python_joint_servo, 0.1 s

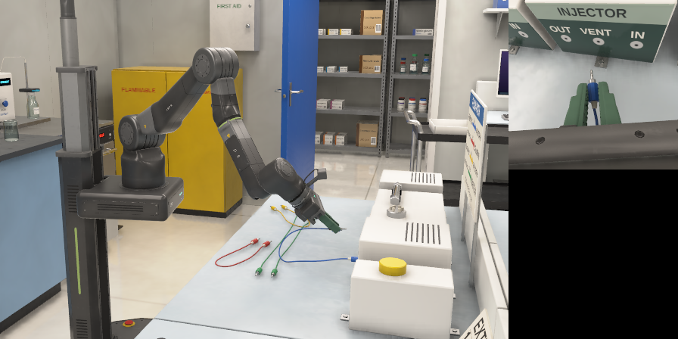R joints 38 64 78 -99 -38 -112, 692 -313 82, 70 23 -68, 16 -97 -16, 12. Torso joints 481. Base. Camera 637 -1873 598, -10 97 -22, 99 11 1
arm.servo_j([0.667, 1.125, 1.360, -1.721, -0.664, -1.959])
arm.gripper.move(0.012)
torso.move(0.481)
base.move(0.000, 0.000, 0.000)

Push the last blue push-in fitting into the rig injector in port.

arm.servo_j([0.643, 1.144, 1.348, -1.592, -0.557, -1.926])
arm.gripper.move(0.000)
